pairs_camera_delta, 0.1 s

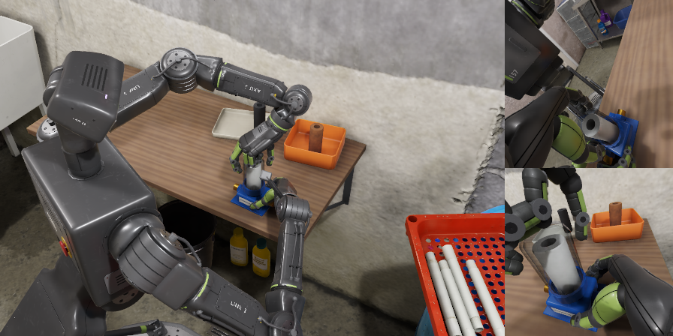R 29 78 1464, -59 25 77, 54 -58 61, 63, tips 16 4 126, 24 83 126, 6 83 125, -10 43 56, -22 42 51. L 4 -10 1400, 1 74 67, 97 -17 18, 66, tips 15 -6 124, 24 -87 125, 6 -87 125, -10 -40 66, -21 -39 60. Base. Camera 1063, -1 -74 -67

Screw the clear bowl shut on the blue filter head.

R: position x=+0 y=+1 z=+1 rotation rx=-0.5 ry=-0.1 rz=+0.2 grip=-15 thumb thumb_x=+3 thumb_y=+37 thumb_z=-4 index index_x=-2 index_y=-23 index_z=-4 middle middle_x=-2 middle_y=-19 middle_z=-5 ring ring_x=+0 ring_y=-1 ring_z=+0 little little_x=+0 little_y=+0 little_z=+0 | L: position x=-1 y=-1 z=-1 rotation rx=-0.3 ry=-19.3 rz=-17.1 grip=-1 thumb thumb_x=+0 thumb_y=+0 thumb_z=+0 middle middle_x=+0 middle_y=-1 middle_z=+0 ring ring_x=+0 ring_y=+0 ring_z=-1 little little_x=+0 little_y=+0 little_z=+0 | base forward=+0 left=+0 turn_left=+0.0
